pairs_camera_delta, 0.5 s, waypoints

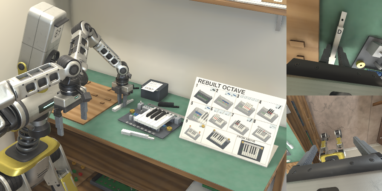R -237 95 1321, -2 89 46, -52 38 -77, 110. L -114 44 2135, -2 89 45, 80 29 -53, 23. Base. Camera 1033, 2 -89 -46

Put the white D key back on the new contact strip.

L: position x=+0 y=-2 z=-1 rotation rx=+0.0 ry=+0.4 rz=+0.2 grip=-23
